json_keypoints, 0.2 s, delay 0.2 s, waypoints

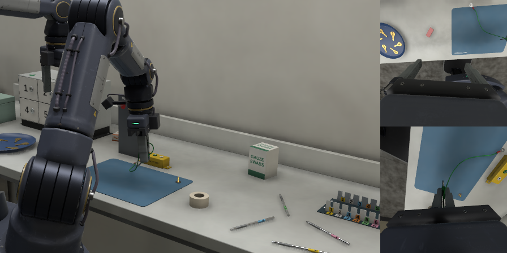R 470 8 92, 7 -6 -100, 83 56 3, 7. L 394 272 228, 0 0 -100, 0 -100 0, 110. Camera -466 -1014 574, 71 65 -28, 69 -73 3
{"right": {"points": [461.1, 15.0, 211.0, 458.7, -0.1, 91.2, 481.1, 15.1, 91.9]}, "left": {"points": [394.7, 272.1, 348.3, 394.5, 206.9, 228.5, 394.5, 336.9, 228.2]}}

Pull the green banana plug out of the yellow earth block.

{"right": {"points": [440.2, -28.6, 191.2, 430.7, -21.3, 71.4, 450.9, -18.5, 71.7]}, "left": {"points": [394.6, 271.8, 348.2, 394.5, 206.7, 228.3, 394.5, 336.7, 228.2]}}
